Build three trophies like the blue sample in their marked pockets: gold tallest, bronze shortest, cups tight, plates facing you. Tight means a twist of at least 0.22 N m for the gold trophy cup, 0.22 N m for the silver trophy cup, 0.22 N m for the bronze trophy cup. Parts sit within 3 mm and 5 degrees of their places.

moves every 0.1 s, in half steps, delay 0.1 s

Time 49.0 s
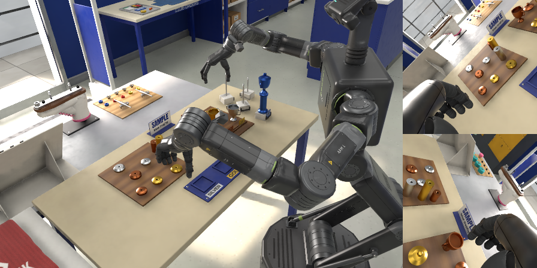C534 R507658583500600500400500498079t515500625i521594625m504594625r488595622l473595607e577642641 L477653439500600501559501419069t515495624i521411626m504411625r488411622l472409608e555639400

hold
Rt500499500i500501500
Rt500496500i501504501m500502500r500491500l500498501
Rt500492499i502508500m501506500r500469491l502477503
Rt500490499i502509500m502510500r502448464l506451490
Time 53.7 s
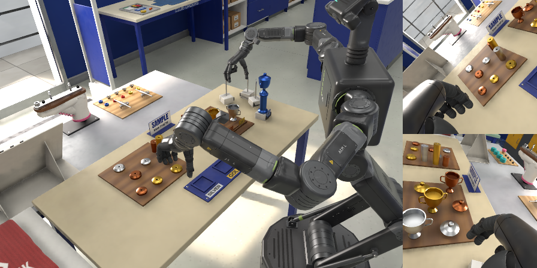C534 R534688649510594467404500471078t515500625i523594625m506593625r490540566l479539559e625641656 L477653439499600501559501419069t515495624i521411626m504411625r488411622l472409608e555639400

R432520558501482498500
R441542551501484498500
R458564537502488501500
R478582521502494501500
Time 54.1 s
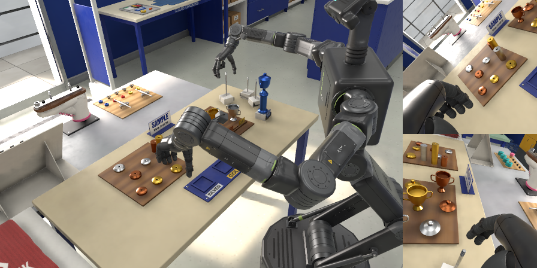C534 R520690662514594468409500459078t515500625i523594625m506593625r490540566l479539559e600649651 L477653440500600500559501419069t515495624i521411626m504411625r488411622l472409608e555639400

R493586510
R500574504
R502552501
R501526498
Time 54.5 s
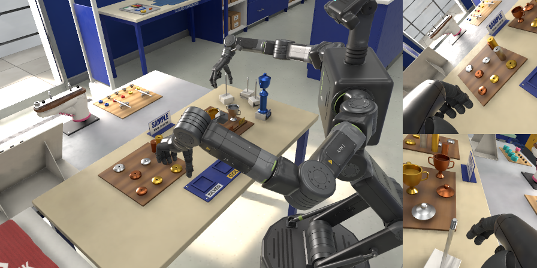C534 R517706665515594468410500457078t515500625i523594625m506593625r490540566l479539559e590655646 L477653439499600501559501419069t515495624i521411626m504411625r488411622l472409608e555639400

R501506498
hold
hold
hold
hold
